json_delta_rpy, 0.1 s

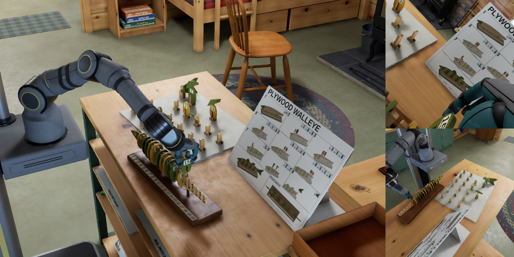R 404 -414 145, 0 8 -100, 99 13 1, 18, tips 14 18 104, 14 59 105, 5 38 52. Base. Camera -118 -1549 1059, 36 76 -53, 90 -43 0

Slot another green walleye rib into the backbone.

{"arm": {"position": {"x": 0.0, "y": 0.2, "z": -1.2}, "rotation": {"roll": -0.2, "pitch": 0.1, "yaw": 0.0}, "grip": 0.03}}
